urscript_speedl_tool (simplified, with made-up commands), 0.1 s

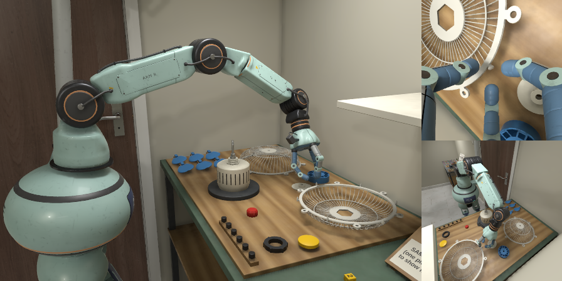R 312 414 1042, 16 87 -47, -31 50 81, 28, tips 0 -25 146, 18 10 145, -18 10 145. Base. Camera 494, -1 27 96, 100 3 0

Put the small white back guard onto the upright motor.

speedl(in_tool([0.000, 0.000, 0.000, 0.00, 0.00, 0.00]), a=5)
rq_move(184)
set_thumb([0.000, 0.000, 0.000])
set_index([0.000, 0.000, 0.000])
set_middle([0.000, 0.000, 0.000])
set_base([0.000, 0.000, 0.00])
